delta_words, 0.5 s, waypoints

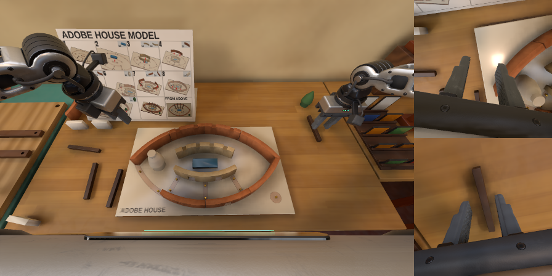R 405 469 347, 0 100 0, -100 0 -1, 34. L -251 371 303, 7 98 19, 93 0 -36, 36. Base. Head 0 58. Camera 514, 0 85 53, 100 0 0

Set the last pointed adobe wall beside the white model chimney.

R right 0 L left 191 down 8 away 67 tipaway 5 ccw 12 tipright 1 B500500500
